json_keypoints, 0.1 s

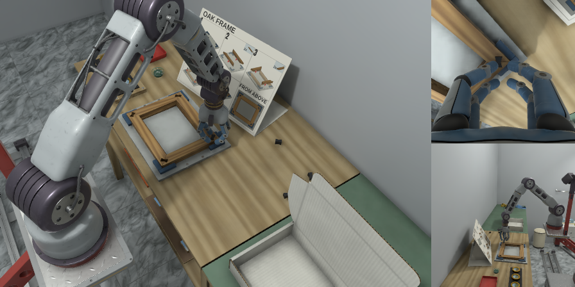R 737 184 883, 0 0 -100, 72 -69 0, 15, tips 19 -16 146, 18 15 146, -18 14 146, -18 -14 146. Base. Camera 276 -562 1884, 34 55 -76, 85 -52 1
{"arm": {"points": [736.4, 184.6, 1003.0, 724.0, 196.2, 882.9, 749.4, 172.0, 883.0], "thumb": [18.6, -15.7, 146.4], "index": [18.4, 15.4, 146.1], "middle": [-18.4, 14.2, 146.4], "ring": [-18.4, -14.2, 146.1]}, "base": [0.0, 0.0, 0.000]}

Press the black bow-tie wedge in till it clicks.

{"arm": {"points": [741.1, 179.7, 997.7, 728.7, 191.2, 877.6, 753.9, 167.1, 877.8], "thumb": [18.6, -15.5, 146.8], "index": [18.4, 15.6, 146.1], "middle": [-18.4, 14.9, 146.4], "ring": [-18.4, -15.3, 146.6]}, "base": [0.0, 0.1, 0.000]}
